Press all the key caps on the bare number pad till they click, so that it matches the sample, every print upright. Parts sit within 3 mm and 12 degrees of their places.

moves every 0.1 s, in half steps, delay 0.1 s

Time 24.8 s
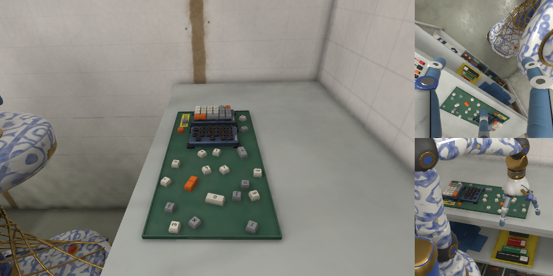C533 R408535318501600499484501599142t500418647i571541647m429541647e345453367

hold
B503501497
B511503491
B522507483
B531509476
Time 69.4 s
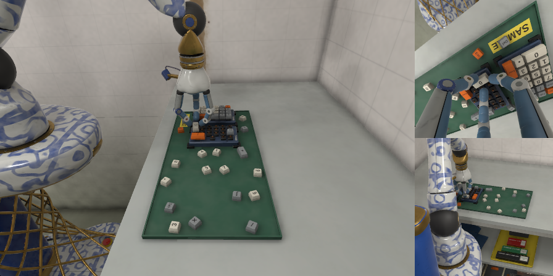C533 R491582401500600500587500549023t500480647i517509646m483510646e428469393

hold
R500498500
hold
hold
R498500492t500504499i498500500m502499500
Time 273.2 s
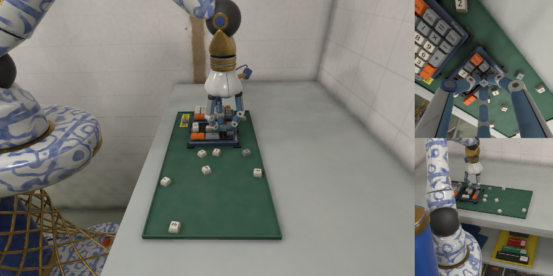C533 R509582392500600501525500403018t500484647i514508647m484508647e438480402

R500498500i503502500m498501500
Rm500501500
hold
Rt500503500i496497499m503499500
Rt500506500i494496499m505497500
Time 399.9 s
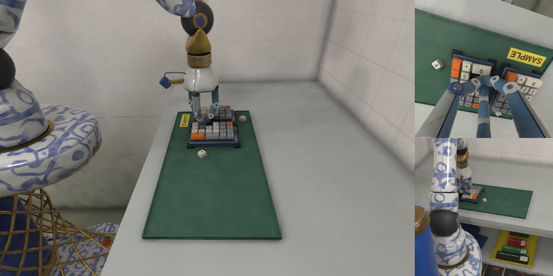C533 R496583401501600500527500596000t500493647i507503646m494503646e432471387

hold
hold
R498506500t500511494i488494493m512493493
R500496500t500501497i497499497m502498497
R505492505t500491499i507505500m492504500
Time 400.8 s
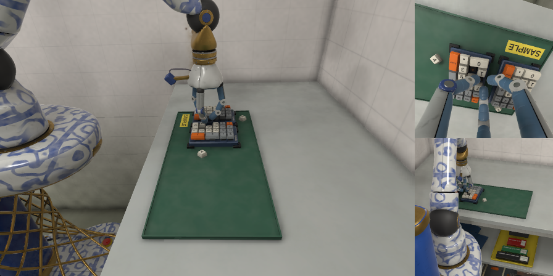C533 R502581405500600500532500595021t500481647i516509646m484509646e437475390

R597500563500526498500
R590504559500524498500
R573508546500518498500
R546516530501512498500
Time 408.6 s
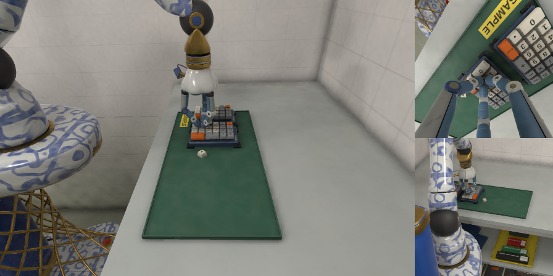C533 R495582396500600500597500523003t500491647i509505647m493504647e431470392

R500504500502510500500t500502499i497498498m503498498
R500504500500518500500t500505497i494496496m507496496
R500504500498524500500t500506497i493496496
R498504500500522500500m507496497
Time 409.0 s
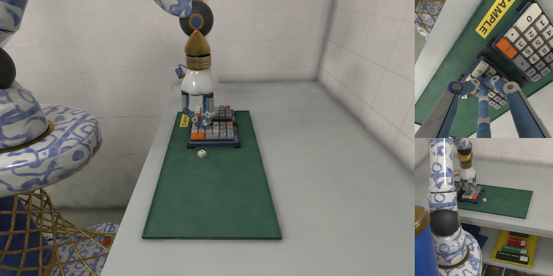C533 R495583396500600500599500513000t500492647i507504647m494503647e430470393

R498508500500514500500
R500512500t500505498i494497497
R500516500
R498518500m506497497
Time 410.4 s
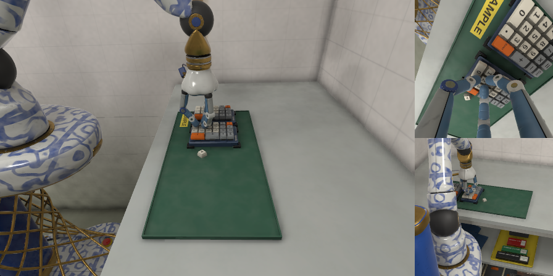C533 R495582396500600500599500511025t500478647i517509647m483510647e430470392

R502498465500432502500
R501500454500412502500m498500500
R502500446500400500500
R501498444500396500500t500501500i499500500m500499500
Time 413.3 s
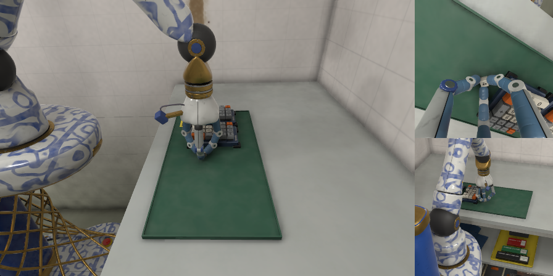C533 R496590374500600500505500600015t500484647i513507646m487507647e435472373

R500474502
R500468502500502500500
R500468502500506500500
R502476508500520500500
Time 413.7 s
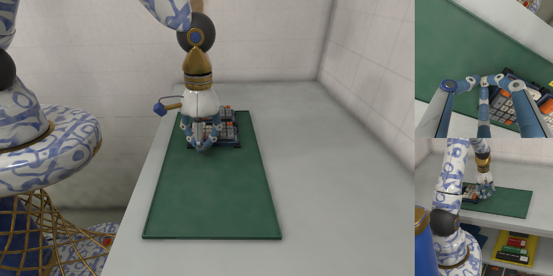C533 R496584374500600500506500600015t500484647i513507646m487508647e432470373

R501486514500536500500
R504492524500554500500
R505496528500570500500
R505500532500580500500e502502541
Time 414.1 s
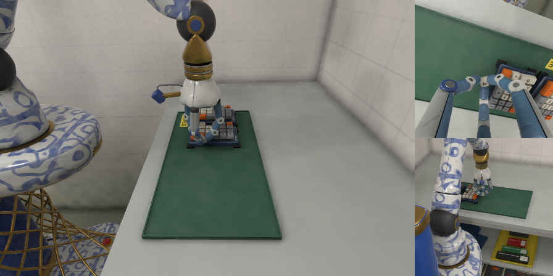C533 R497581378500600500538500592015t500484647i513507646m487508647e431469378

R504500534500582500500
R504498536500586498500
R504500534498586499500
R504500534500586500500m503497498
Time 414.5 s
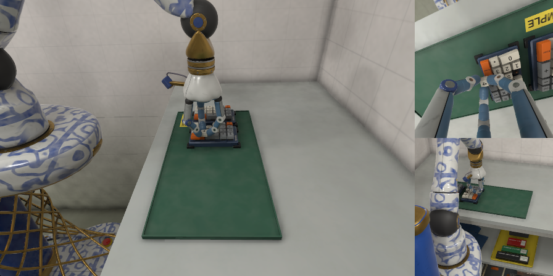C533 R498581386500600500586500551015t500484647i513507646m487508647e432470387

R506500535500586500500
R506498535500586498500
R504500536500584498500
R504500534500584498500
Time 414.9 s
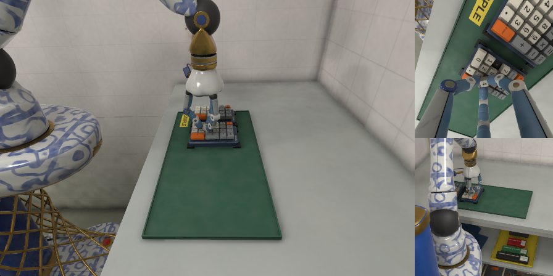C533 R499581394500600500599500488015t500484647i513507646m487507647e432472395

R505500532500580500500
R504498526500568500500
R503500520500552498500
R501500514500532498500
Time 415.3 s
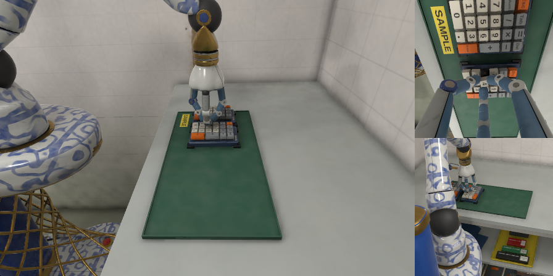C533 R499581400500600500578500437015t500484647i513507646m487507647e431474401

R502500508500516500500
R500502502
R500502500502502500500
hold
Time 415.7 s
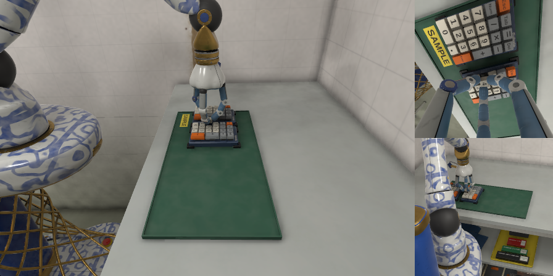C533 R500582402500600500570500429015t500484647i513507646m487507647e431474402

R500500498
hold
hold
R500502500
R500504500
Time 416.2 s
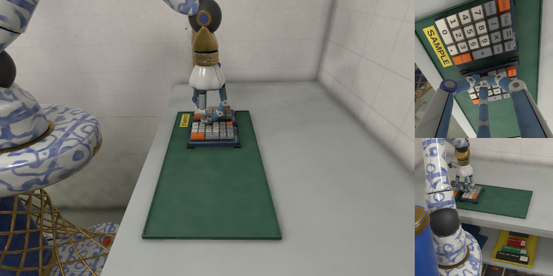C533 R500582402500600501570500428015t500484647i513507646m487507647e432474402

R502504500
R500504500
Rt500504498i498497499
R500502500
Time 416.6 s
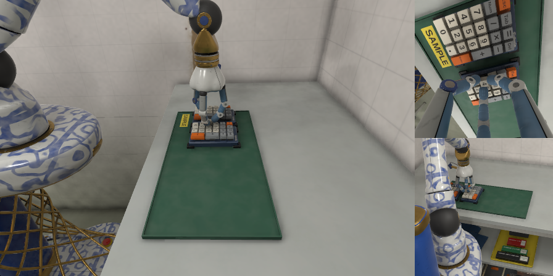C533 R500583402500600501570500428015t500484647i513507646m487507647e432475402

hold
hold
Rt500503499i497498499m502498499
R500498500t500501500i499500500m501499500
Rt500499500i501500500m499500500
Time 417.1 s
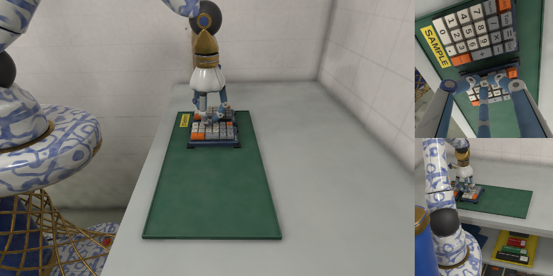C533 R500583402500600501570500428015t500484647i514507647m487507647e432475402

Rt500499500i501501500m499501500
Rt500498500i502501500m498501500
Rt500498500i502501500
Ri502501500m498501500
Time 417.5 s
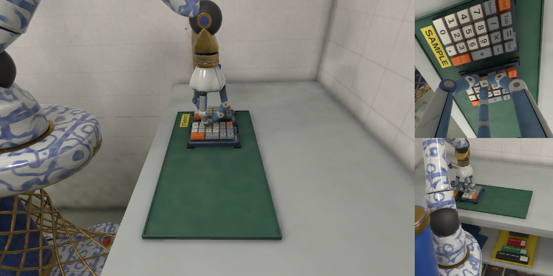C533 R500583402500600501570500428019t500482647i515508647m485508647e432475402

hold
R500498500i501501500
R500496500m499501500
R500494498
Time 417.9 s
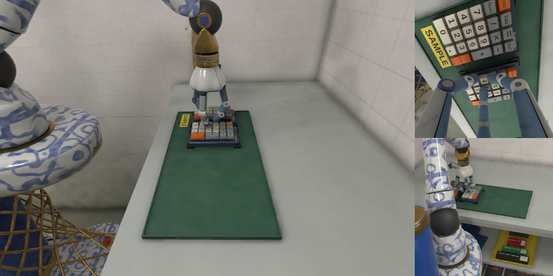C533 R500583402500600501570500428022t500481647i517509647m484509647e432474402

R500494498
hold
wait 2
Rt500505500i495497500m505497500
R500500500
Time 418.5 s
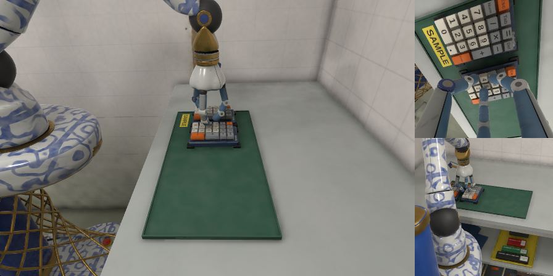C533 R500582401500600501570500428023t500481647i517509647m483510647e432474402

Rt500506500i495497500m505497500
Rt500505500i494497500m505497500
R500500500t500505500i495497500m505497500
Rt500506500i494497500m505497500
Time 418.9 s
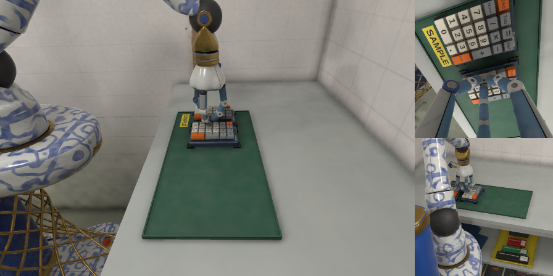C533 R500582401500600501570500428008t500488647i511506647m489506647e432474402

Rt500506499i494497499m506497499
Ri497498499m504498499
Rt500504498i494496497m506496497
Rt500504498
R500502500
Ri494497497
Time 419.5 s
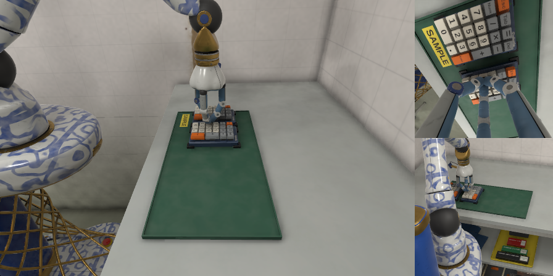C533 R500582401500600501570500428000t500493647i507504647m493504647e432474402

R500502500
R500504498
R500508498
R500512500
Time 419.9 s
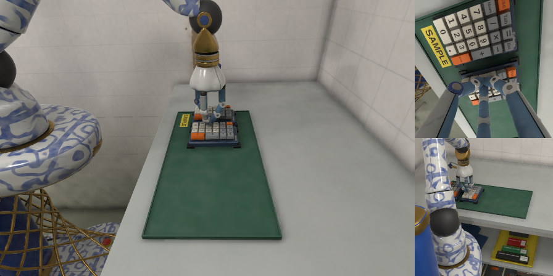C533 R500583401500600501570500428000t500493647i506503647m493504647e432475402

R500516500498500500500t500506497i492496496m508496496
R500518500t500510495i487493492m513493492
R498518500t500512493i485492490m515492490
hold
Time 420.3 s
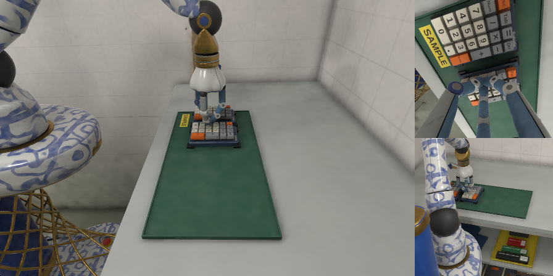C533 R500583401501600500570500428000t500493646i506503646m494503646e432475402

Rt500511494
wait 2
R499506496t500504499i492495496m508496496
R500492492t500475507i520512507m480512507
R503464485t500440505i549529506m451529506
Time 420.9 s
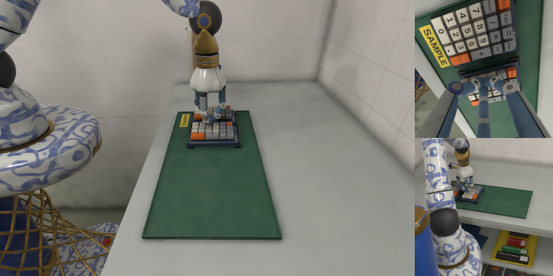C533 R500583401500600500570500428003t500490648i508504648m492504648e432475402

R504436481t500432500i557533502m443533502
R503424479t500453495i549528494m452528494
R505428476t500475493
R507446476
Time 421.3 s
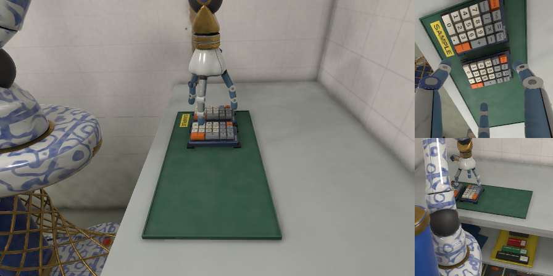C533 R501568396501600500570499429138t500422648i567538649m434538649e427469398

R505468478500502502500
R503486485m498501499
R502496491500500500500t500501500
R501500496
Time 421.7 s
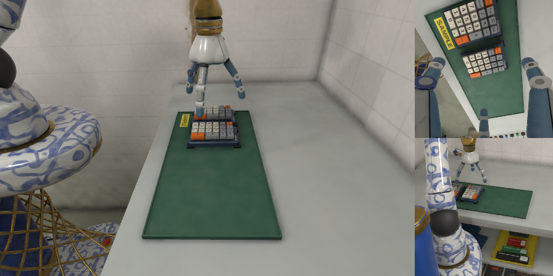C533 R502563392500600500569500428142t500417646i571541647m429541647e427469396

hold
hold
hold
hold
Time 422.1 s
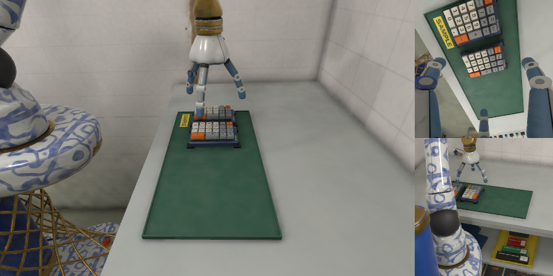C533 R502563392500600500569500428142t500418646i571541647m429541647e427469396

hold
hold
hold
hold
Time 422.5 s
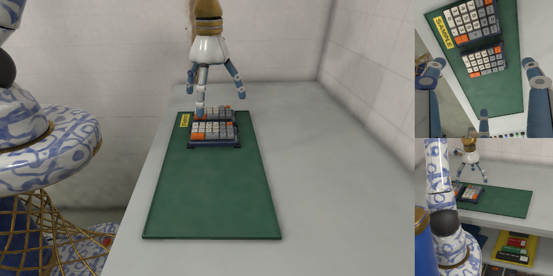C533 R502563392500600500569500428142t500418646i571541647m429541647e427469396

done
